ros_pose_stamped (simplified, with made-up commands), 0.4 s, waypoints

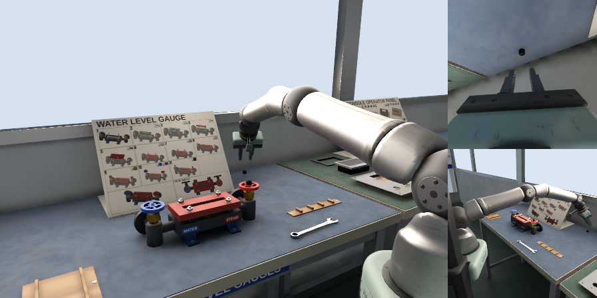R 389 -774 923, 11 -55 -83, 98 19 0, 30. Camera 321 472 1262, 12 -96 -24, -99 -12 0
pose: {position: {x: 0.3885, y: -0.7743, z: 0.9233}, orientation: {x: 0.606, y: 0.739, z: -0.188, w: 0.225}}
gripper: {position: 0.0299}

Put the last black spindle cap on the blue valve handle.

pose: {position: {x: 0.3907, y: -0.7760, z: 0.8689}, orientation: {x: 0.573, y: 0.774, z: -0.162, w: 0.218}}
